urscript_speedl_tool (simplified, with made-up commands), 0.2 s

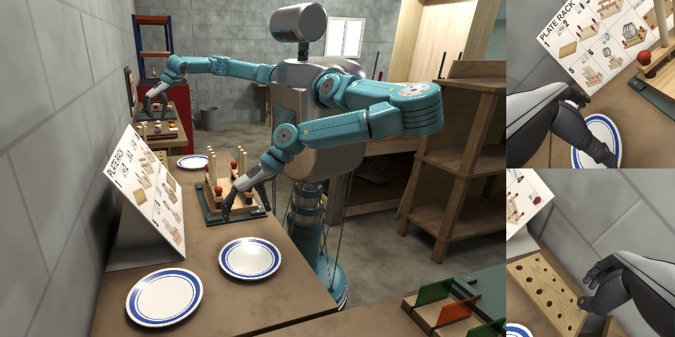R -397 276 1206, 0 100 0, -88 0 -47, 24, tips 15 27 124, 24 66 125, 7 66 125. L -10 410 671, 0 100 0, 95 0 32, 96, tips 15 12 123, 21 -106 124, 4 -106 125. Base. Camera 516, 0 39 92, 100 -1 0

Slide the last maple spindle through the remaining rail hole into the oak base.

right: speedl(in_tool([-0.205, 0.104, 0.014, 0.02, 0.02, 0.12]), a=5)
right: rq_move(192)
right: set_thumb([0.000, 0.000, 0.000])
right: set_index([0.000, 0.000, 0.000])
right: set_middle([0.000, 0.000, 0.000])
left: speedl(in_tool([0.000, 0.000, 0.000, 0.00, 0.00, 0.00]), a=5)
left: rq_move(0)
left: set_thumb([0.000, 0.000, 0.000])
left: set_index([0.000, 0.000, 0.000])
left: set_middle([0.000, 0.000, 0.000])
set_base([0.000, 0.000, 0.00])
